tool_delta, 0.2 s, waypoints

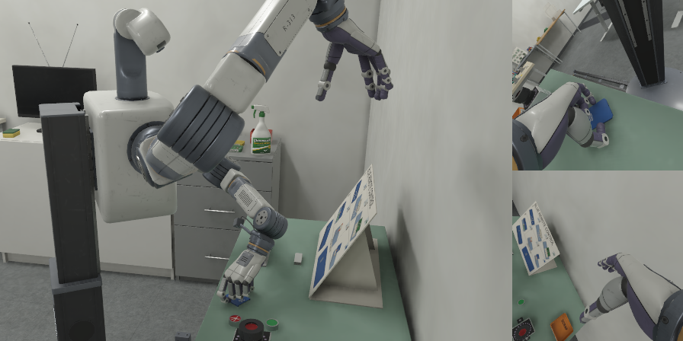R 175 146 926, 0 100 0, 91 0 41, 96, tips 15 -12 123, 21 106 124, 4 106 125, -13 107 122, -28 104 102. L -32 735 1151, -1 100 -1, 68 2 73, 25, tips 16 -19 107, 17 -75 107, 6 -44 66, -10 -41 59, -21 -40 53. Base. Camera 733, 1 31 95, 100 -3 0

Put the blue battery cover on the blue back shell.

R500500500 L500501490500500500485t500496499i500504499m500499498r500500499l500499499 B500500500
